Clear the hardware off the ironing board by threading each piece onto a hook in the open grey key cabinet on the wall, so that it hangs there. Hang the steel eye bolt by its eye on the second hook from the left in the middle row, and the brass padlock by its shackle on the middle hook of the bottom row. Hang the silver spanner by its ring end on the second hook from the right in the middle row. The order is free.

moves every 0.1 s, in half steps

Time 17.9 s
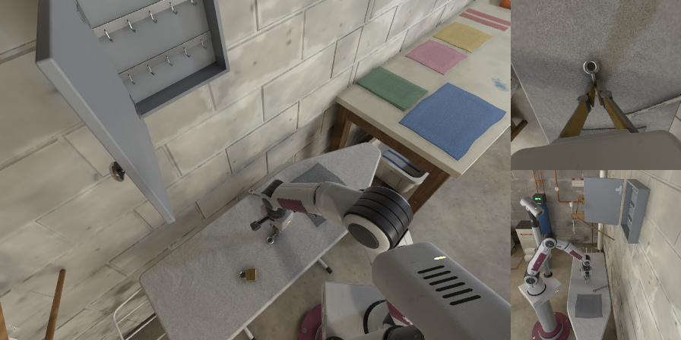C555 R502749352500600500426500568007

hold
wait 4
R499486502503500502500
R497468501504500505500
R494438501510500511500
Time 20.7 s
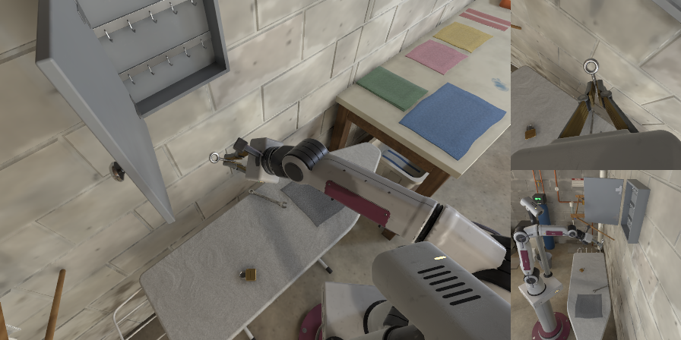C555 R470649365433557548521452585006

R444374528493518548500
R443374529490516548500
R442374531490516548500
R442376534490514548500
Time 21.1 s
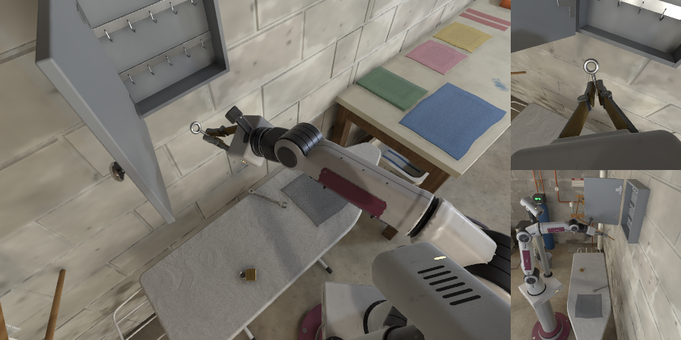C555 R462631369426543552538463585006

R442374534490512548500
R442378538489510550500
R442378541489510550500
R443384544490508548500
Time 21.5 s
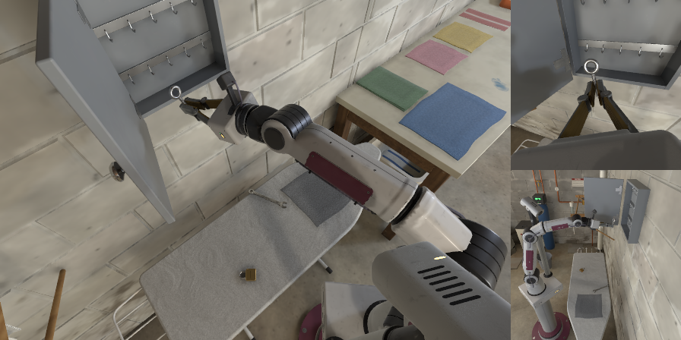C555 R451608376421524556553483583006

R443388547492506545500
R449402546498504537500
R454416544502502530500
R465436535507502522500
